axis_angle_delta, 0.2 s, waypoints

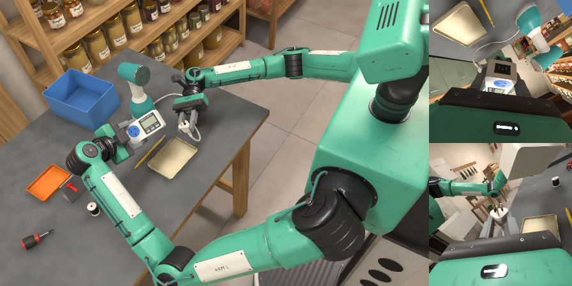R 578 39 987, -41 91 -7, 86 36 -36, 28. L 671 158 1041, 0 -89 -45, 76 -29 58, 58. Base. Camera 83 603 1863, 35 -50 -79, -86 -51 -5

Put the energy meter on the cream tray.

right position: 0.7 1.0 1.1; rotation: 0.92 0.38 0.05 9.0; gripper: 0.0
left position: 0.5 -3.1 1.4; rotation: -0.70 -0.52 -0.48 9.3; gripper: 4.8
base: 0.0 0.0 0.0
